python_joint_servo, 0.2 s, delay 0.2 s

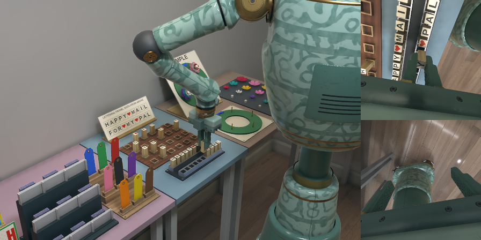R joints 9 -3 -12 85 37 -114 49, 379 -161 85, 0 0 -100, 0 -100 0, 110. L joints -19 69 -44 118 46 -62 36, 136 359 80, 0 0 -100, -58 -81 0, 15. Torso joints 537. Base. Camera -1210 314 924, 87 8 -49, 10 -99 1
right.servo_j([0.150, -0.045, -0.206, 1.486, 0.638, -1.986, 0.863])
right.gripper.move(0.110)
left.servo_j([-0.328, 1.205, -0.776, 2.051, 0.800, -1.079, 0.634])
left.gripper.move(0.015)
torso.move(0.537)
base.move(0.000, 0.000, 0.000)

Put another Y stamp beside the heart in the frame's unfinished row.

left.servo_j([-0.297, 1.104, -0.802, 1.909, 0.769, -1.030, 0.551])
left.gripper.move(0.000)
